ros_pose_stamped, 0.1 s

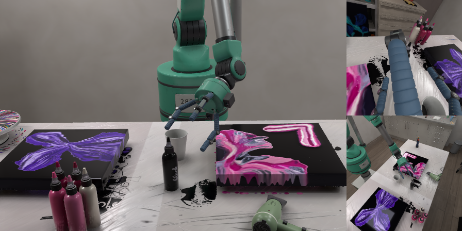R 848 40 148, 80 -45 -39, 5 -60 79, 128. Camera 1948 148 640, -92 -12 -37, -11 99 -6
pose: {position: {x: 0.8477, y: 0.0396, z: 0.1483}, orientation: {x: 0.805, y: 0.220, z: 0.394, w: 0.386}}
gripper: {position: 0.1280}

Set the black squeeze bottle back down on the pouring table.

pose: {position: {x: 0.8335, y: 0.0479, z: 0.1835}, orientation: {x: 0.805, y: 0.218, z: 0.392, w: 0.388}}
